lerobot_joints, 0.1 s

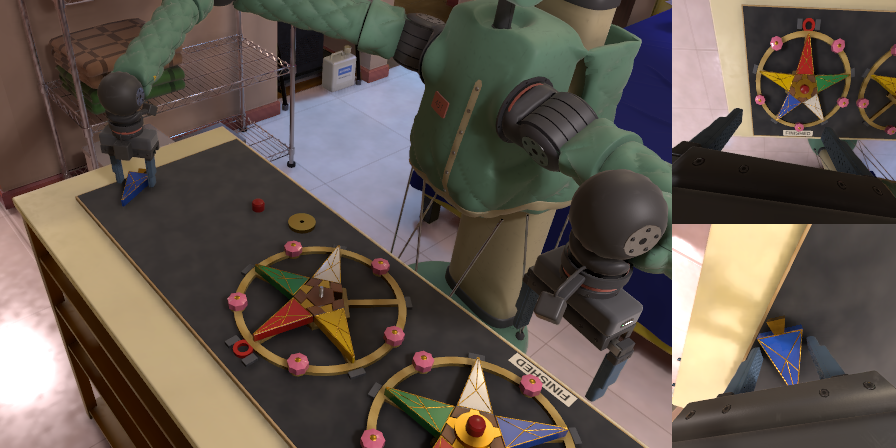R joints 105 41 -109 93 -79 80 -3, 845 -219 31, 0 0 -100, -80 60 0, 63. L joints 151 86 -123 101 -81 116 -164, 566 698 277, 0 0 -100, 0 -100 0, 110. Torso joints 468. Camera 1062 968 842, -42 -66 -63, -87 49 6
{"right_j1.pos": 105.3, "right_j2.pos": 41.2, "right_j3.pos": -109.0, "right_j4.pos": 93.5, "right_j5.pos": -79.4, "right_j6.pos": 80.5, "right_j7.pos": -3.4, "right_grip.pos": 57, "left_j1.pos": 151.0, "left_j2.pos": 86.4, "left_j3.pos": -123.1, "left_j4.pos": 101.1, "left_j5.pos": -81.1, "left_j6.pos": 116.2, "left_j7.pos": -164.4, "left_grip.pos": 100, "t1.pos": 467.6}

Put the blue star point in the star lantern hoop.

{"right_j1.pos": 105.1, "right_j2.pos": 41.2, "right_j3.pos": -109.0, "right_j4.pos": 93.5, "right_j5.pos": -79.5, "right_j6.pos": 80.3, "right_j7.pos": -3.4, "right_grip.pos": 57, "left_j1.pos": 151.0, "left_j2.pos": 86.5, "left_j3.pos": -123.1, "left_j4.pos": 101.1, "left_j5.pos": -81.1, "left_j6.pos": 116.3, "left_j7.pos": -164.4, "left_grip.pos": 100, "t1.pos": 467.6}
